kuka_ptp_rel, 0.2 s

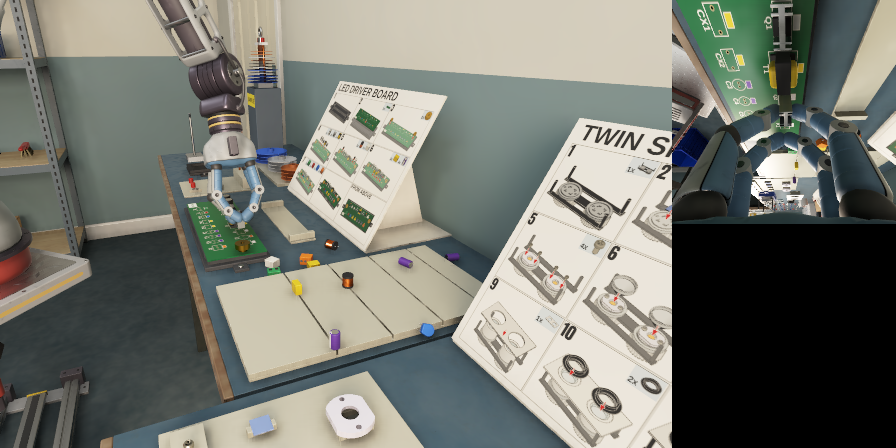R joints 28 25 128 -34 39 47, 604 -265 57, -26 -26 -93, 69 -72 1, 7, tips 19 -9 147, 18 14 147, -18 5 145, -18 -5 145. Torso joints 361. Base. Camera -45 -692 339, 87 32 -37, 35 -94 0

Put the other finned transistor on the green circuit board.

PTP_REL {A1 0.02, A2 0.11, A3 0.36, A4 -0.67, A5 -0.57, A6 -0.03}
GRIP(0.0)
